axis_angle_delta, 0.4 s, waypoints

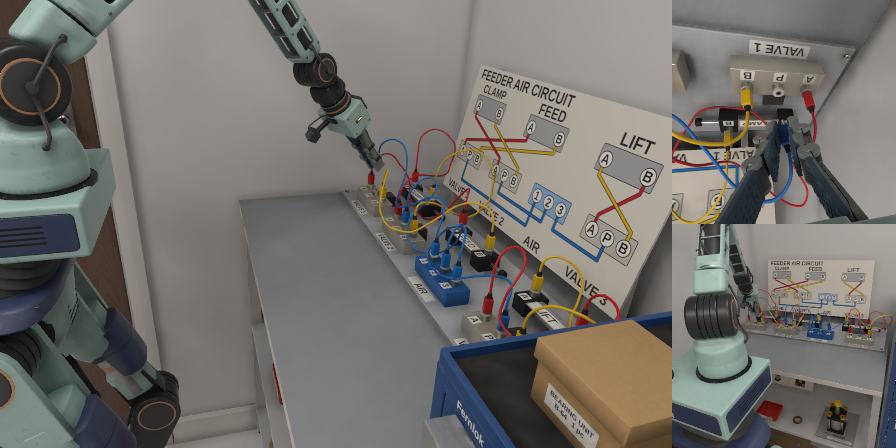R 649 296 128, 56 25 -79, -42 91 -1, 12. Base. Camera 272 -794 504, 23 87 -43, 97 -25 2

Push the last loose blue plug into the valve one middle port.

position: -0.1 0.0 -1.1; rotation: 0.38 0.46 -0.80 0.3; gripper: 0.0
base: 0.0 0.0 0.0
